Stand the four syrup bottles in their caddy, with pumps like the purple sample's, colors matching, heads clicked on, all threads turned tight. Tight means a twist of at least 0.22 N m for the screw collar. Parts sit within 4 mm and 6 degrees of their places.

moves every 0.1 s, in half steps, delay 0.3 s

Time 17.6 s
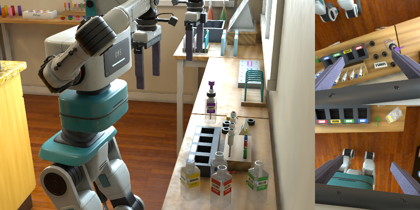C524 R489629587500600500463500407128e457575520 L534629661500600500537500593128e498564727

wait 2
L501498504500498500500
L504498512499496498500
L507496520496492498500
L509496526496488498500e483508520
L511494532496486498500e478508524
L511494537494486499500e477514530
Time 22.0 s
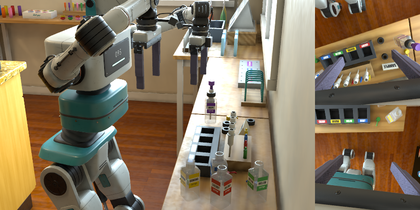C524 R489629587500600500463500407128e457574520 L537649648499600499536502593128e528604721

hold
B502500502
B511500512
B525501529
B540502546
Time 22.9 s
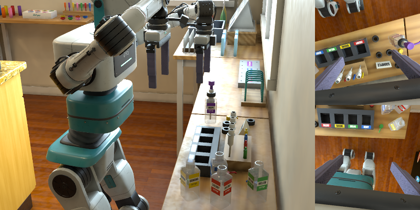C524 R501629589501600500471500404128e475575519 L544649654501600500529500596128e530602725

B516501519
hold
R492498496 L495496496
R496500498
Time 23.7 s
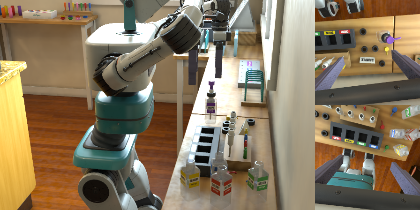C524 R527629595500600500487500401128e512575522 L559649667500600500513500599128e533602734

R497526472500516500460 L521522471500502500460
R496546448500528500460 L539538448500504500460
R493564428500538500460 L550550430500506500460
R490574417500544500500e450544425 L558560418500506500460
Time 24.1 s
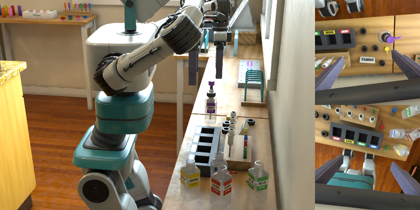C524 R527630594500600500484500401128e511575522 L560650666500600500513500599128e533602733

R489576413500548500460e442548426 L563562414500506500460
R489578413500548500500e437554430 L560560417500506497479
R489578413500548500500 L555556423500504497500
R489578413498548501500 L543542440499504498500
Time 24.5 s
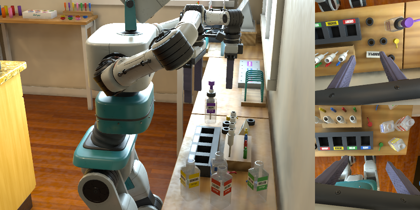C524 R525643580500600500459500409091e504583508 L570660652499600500517500599055e543605721

R489578416498548501500 L528528461
R488574418498546501500 L515514484
R489568423499542498500
R494550442499532498500
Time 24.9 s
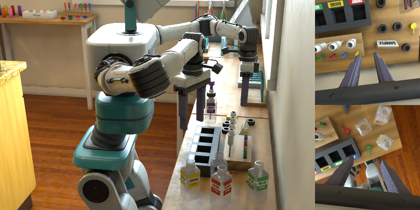C524 R523659563500600501432501427073e489596493 L580671637499600501520499598034e551610704

R495532464497520500500
R498516481
R501504494498502501500
hold
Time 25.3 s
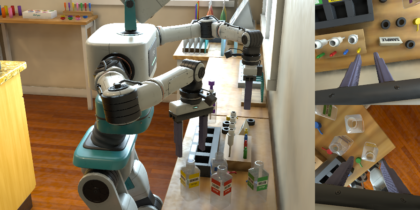C524 R521675545500600501411501455073e473609486 L583674634499600500521500598034e552611702

hold
R500516503
R500536503
R500554503500502500500
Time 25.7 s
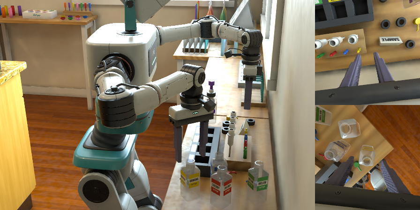C524 R521677543500600500409500459073e471610486 L583674634500600500521500598034e552611702

R500564503
R501550502e503504498
R500528500500500497500
R500510500
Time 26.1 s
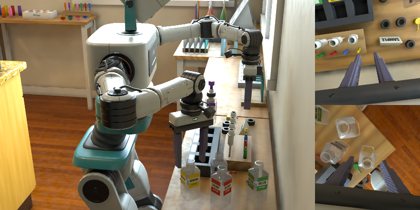C524 R521685543499600500409499460073e472612486 L583674634500600500521500598034e552611702

hold
hold
R500500500500500500472
hold
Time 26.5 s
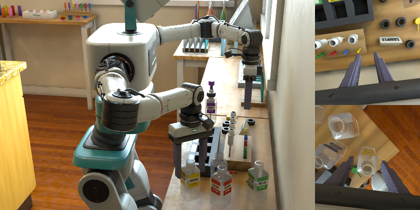C524 R521692543500600500408500460073e473613486 L583674634500600500521500598034e552611702

hold
hold
hold
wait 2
R500500500500500500495
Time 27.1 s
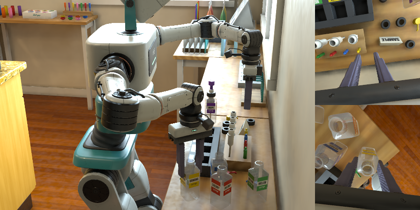C524 R521692543500600500408500460049e473613486 L583674634500600500521500598034e552611702

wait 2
R503486508500502500500
R507470520500504500500
R512454546500510500500 L500500500
R519446571500516500500
R526448591501520502500e605444546
R531458604501524502500 L500500500
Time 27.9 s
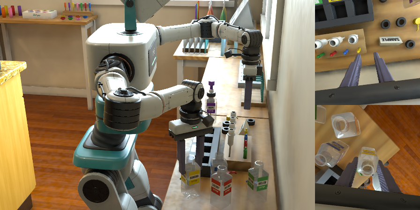C524 R521690544500600500408500461049e475611487 L583674634500600500521500598034e552611702

R533476613500526500500
R531490617502528499500
R532498619503528498500
R533502620502526499500e590478605
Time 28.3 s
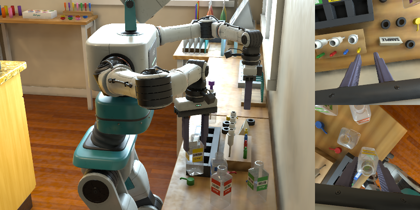C524 R527678564500600499403500475049e497601496 L583674634500600500521500598034e552611702

R533504620503526500500e576482610
R535504619502528499500
R534502615503526498500
R531502604503524498500
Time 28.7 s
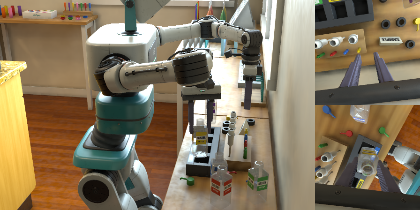C524 R533677590500600499400500496049e520594518 L583674633500600500521500598034e552611702

R524502577502518499500
R517502550502512499500
R511502524
R505500506502502499500
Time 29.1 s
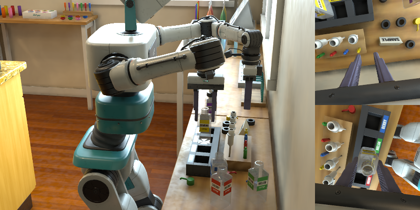C524 R540677614500600499401500515049e532594542 L583674634500600500521500598034e552611702

hold
hold
R500508500
R498516501
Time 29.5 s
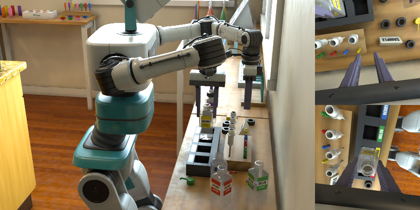C524 R542678621500600500402500521049e534594549 L583674633500600500521500598034e552611702

R498528501
R501536502
R500542500
R500542500
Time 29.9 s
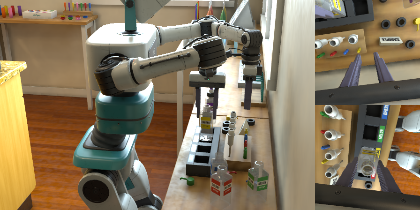C524 R542679621500600500402500521049e534595549 L583674633500600500521500598034e552611702

R500530500
R500516500
hold
hold
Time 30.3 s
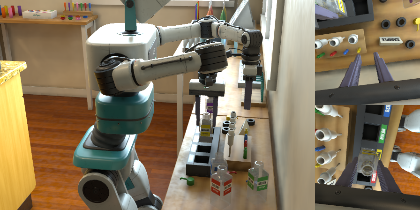C524 R542687622500600500402500521049e535600550 L583674634500600500521500598034e552611702

R500500500500500500513
hold
R500498500
hold
hold
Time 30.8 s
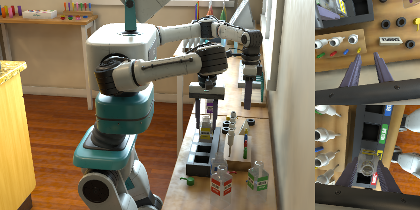C524 R542690622500600500402500521049e536601550 L583674634500600500521500598034e552611702

R500498500
R500484500
R502464496500500500511
R508440481500498500500e486464478
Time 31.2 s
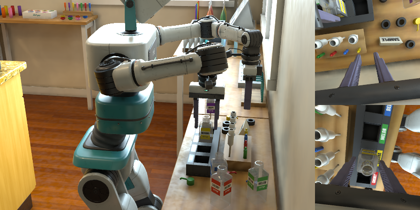C524 R542690622500600500402500521062e536601550 L583674633500600500521500598034e552611702

R513426460500494500500
R524436432500488500500
R533460405498482501500
R541482389498480501500
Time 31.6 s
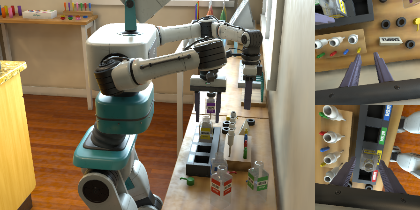C524 R543680619500600500402500520063e534596548 L583674634500600500521500598034e552611702

R542496383498480501500 L498500497
R542506380500478500500 L490500483
R545508381500478500500e454516427 L477500463
R542510380498478501500 L459500433e510490450
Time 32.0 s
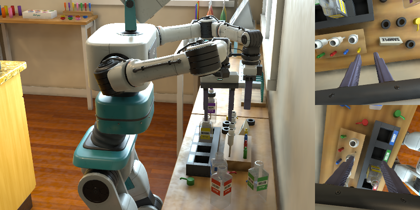C524 R551672598500600500400500506073e527594530 L583674633500600500521500598034e552611702

R543510382497478500500 L446500408
R542512380499478498500 L437500397
R543512382499480498500 L437500400
R541510386499480498500 L452500423
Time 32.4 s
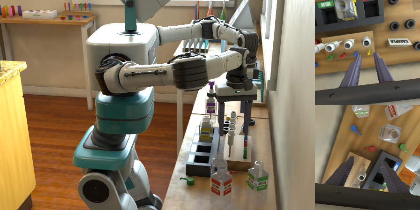C524 R559674575500600501400500492073e517598513 L578674625500600500521500598034e553610696

R539510395497480500500 L469500453
R529508423497486500500 L486500478
R520504450499490498500
R509502476
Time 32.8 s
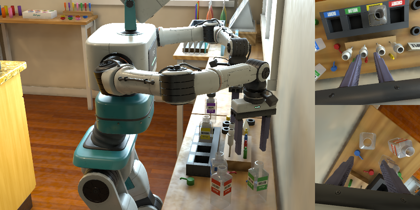C524 R570676546500600501403500475073e509603503 L565674604500600501521499598034e554610679

L500500500500502500500
R501500502498500501500
hold
L501500502
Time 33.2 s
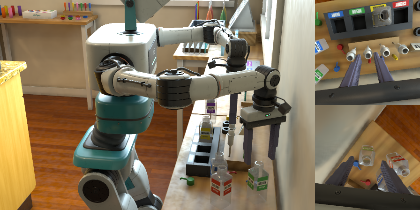C524 R573677536500600501405500469073e506605501 L564674602500600500521500598034e554610676

R500502500 L501502502
R501516502 L500514503
R501534504 L500526503e501506504
R501554504 L500528500
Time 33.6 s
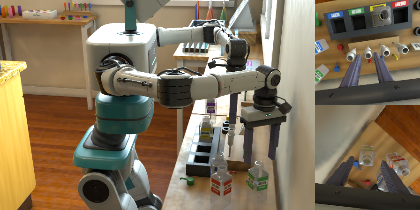C524 R573677536500600500405500469073e507605501 L564674602500600500521500598034e554610676

R500564503e507520502 L500522500499500498481
R500552500e504512502
R500528500
R500510500 L499500498
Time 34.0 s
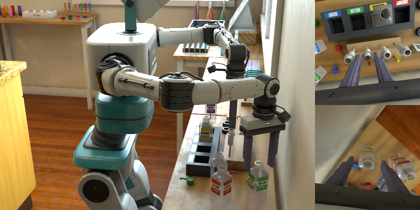C524 R573684537500600500405500469073e508608502 L564678602500600500521500598034e554611676

hold
hold
R500500500500500500473
L500500500500500500493
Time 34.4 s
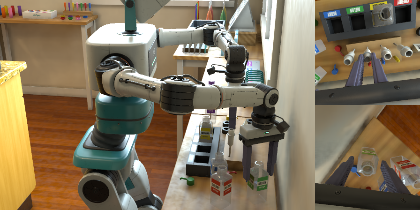C524 R573692537500600500405500469073e509610502 L563679602501600500521500598019e554612677

L500500500500500500504
hold
hold
hold
R500500500500500500495
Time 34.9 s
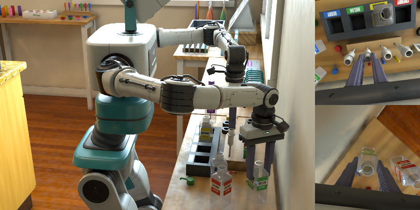C524 R573692537500600500405500469049e509610502 L563679602501600500521500598019e554612677

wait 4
R497484510 L500482500
R491466522 L498460501
R479438541 L497430502
R466418558 L495406506
R458406567 L480396520e491440514
R452406572 L464400535
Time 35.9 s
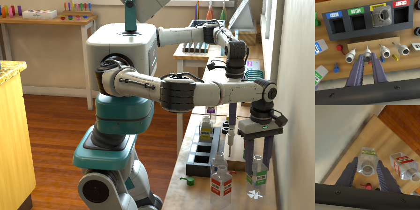C524 R573689539500600500405500469049e509608502 L563675602500600500521500598019e554610677

R446414574501506502500 L449408549
R437428573501512502500 L439420556e485450549
R425464570501522502500 L436444558e479446556
R414504568501532502500 L438468554e483464553
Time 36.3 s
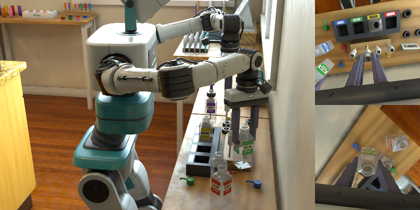C524 R562667555500600500405500469049e508600503 L558652608501600500521500598019e552599681

R407538563501538502500 L456494541e491490537
R404558555501540502500e505496506 L475510524
R404566545501540502500e509502506 L490510510
R408560537503536500500e512504509 L497504502
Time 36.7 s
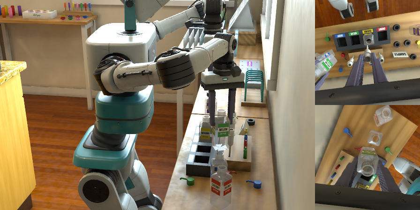C524 R545662570501600499401500488049e508593505 L544641620502600499521500598019e549589692

R427546526501526502500
R452528513501518502500
R479514506
hold
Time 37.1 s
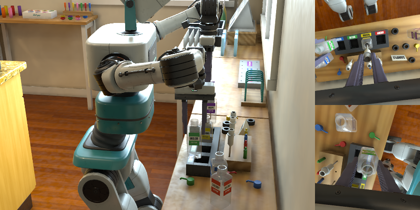C524 R525675580501600500401501515049e510593507 L542642622500600500521500598019e548589695

R500500500
hold
R500500500 L500502500
L500516500
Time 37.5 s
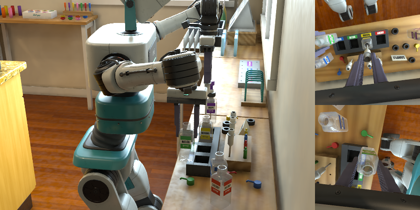C524 R521678581500600500402500521049e511594508 L542642622501600500521500598019e548589695

L500534500499500498500
L502556499
L502574499499500496500
L500580500
L500578500
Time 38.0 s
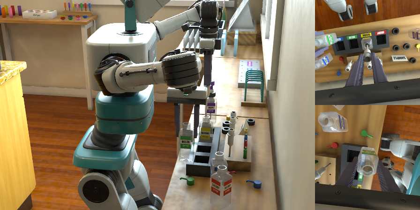C524 R521678581500600500402500521049e511594508 L542646622501600500521500598019e549591696

L500564500
L500552500
L499546498e504518502
L500544500e503514500
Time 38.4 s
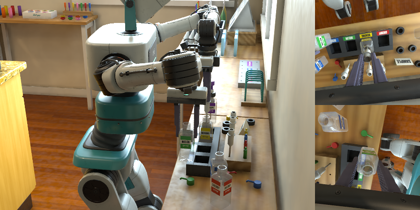C524 R521678581500600500402500521049e511594508 L543663621503600500521500598019e551599696

L501546502
L502522499
hold
hold
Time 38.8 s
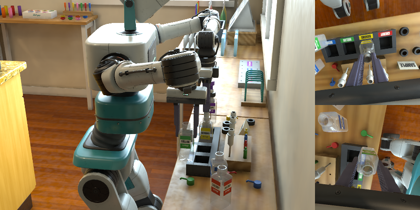C524 R520678581500600500402500521049e511594508 L542673621503600500521500598019e552604696

hold
hold
L500498500500500500515
hold
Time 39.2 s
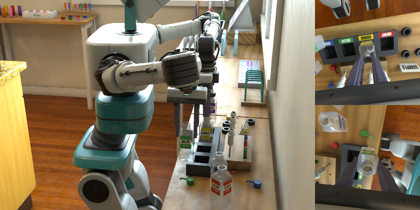C524 R521678581500600500402500521049e511594508 L542676621503600499521500598019e552605696

hold
hold
hold
L501498502
L501486504500496500500
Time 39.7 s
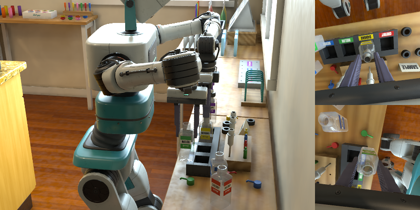C524 R521678581500600500402500521049e511594508 L542676621503600499521500598034e552605696

R501500502 L501472514500490500524
R510500513 L499464538498476501500
R521500527 L501468564498462501500
R536500548 L503498583500450503500
R551500564 L503534590500442503500
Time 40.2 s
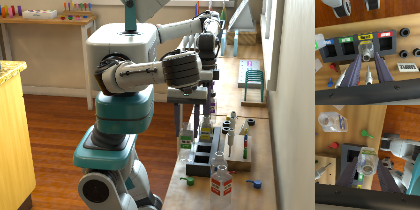C524 R521678581500600500402500521049e511594508 L543673623503600500518500598034e552604697

R559500571 L503564590500444503500
R556500571e544494572 L503580583501448502500
R543498553 L502586579501448502500
R527498532 L502588576501450502500e453540571
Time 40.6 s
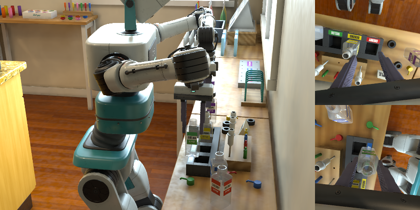C524 R527678588500600500402500521049e520594518 L543671637502600499488501599058e546605715

R512500516 L501588564501460502500e460538553
R504500505 L502584549501470502500e470534533
L502568529500482500500
L501546512
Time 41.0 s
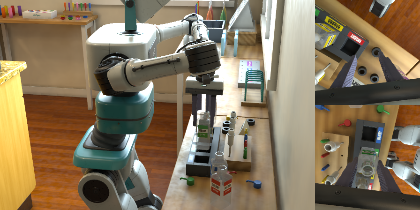C524 R538678602500600500402500521049e527593530 L544691657501600499445501584058e537614732

L500522503
hold
hold
R500500500500502500500
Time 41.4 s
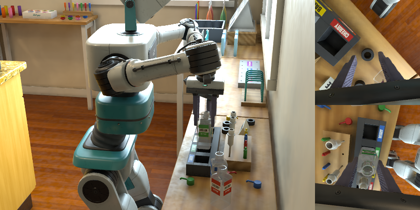C524 R538678603500600500402500521049e527593530 L544705664500600500433500575058e532621737

hold
hold
R500506500 L500514500
R500516500500498500500 L500528500
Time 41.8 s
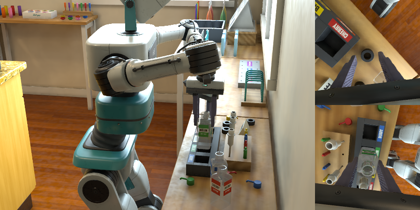C524 R538678603500600500402500522049e527593530 L544707664500600500434500575058e532621737

R500528500 L500528500
R500536500 L500522500500498500472
R500540500 L499512498
R500540500
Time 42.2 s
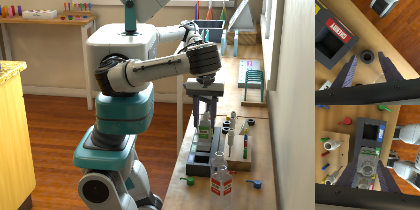C524 R538680603500600500402500521049e528594530 L544710664500600500434500575058e533622736

R500530500 L500500500
R500518500
hold
R500502500
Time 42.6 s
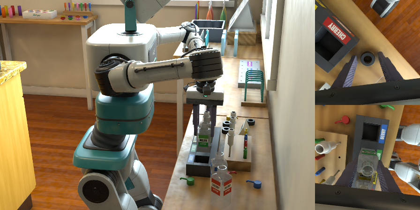C524 R538689603500600500402500521049e529599531 L544712664500600500433500574046e533624736

L500500500500500500492
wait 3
R500500500500500500513
hold
hold
L500496500
L500478497
R500496500 L500454493
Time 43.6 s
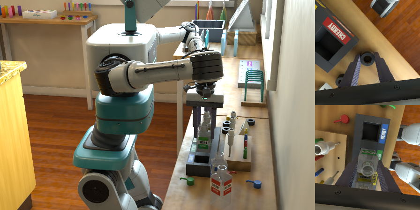C524 R538690603500600500402500521049e530600531 L544712664500600500433500574037e533624736

R500480500 L499422476501498502500
R500462497500500500511e495492496 L499400458501494502500e529452468
R502444483500496500500e481468479 L498398434500490500500
R505434461500492500500 L496406415500488500500
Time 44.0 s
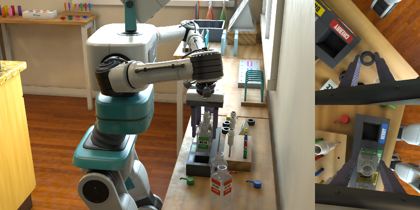C524 R538689603500600500402500521062e530600531 L544705663500600500433500574037e533622736

R510450427500486500500 L496410405501486502500
R513478395500480500500 L498414401500486500500
R517498377500476500500 L497418397500486500500
R516506372498474501500 L495426401500486500500
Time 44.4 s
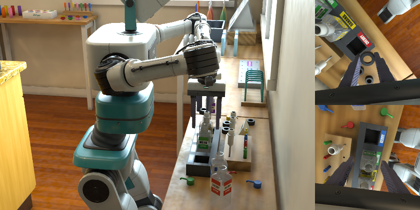C524 R539677597500600500401500516073e526594527 L543683648500600500427500569037e542611725

R516508375498476501500e420522425 L496446422497490500500
R516508385497478500500e424518440 L499468448497492500500e505474454
R513504415497482500500 L501486474
R509502446498488501500
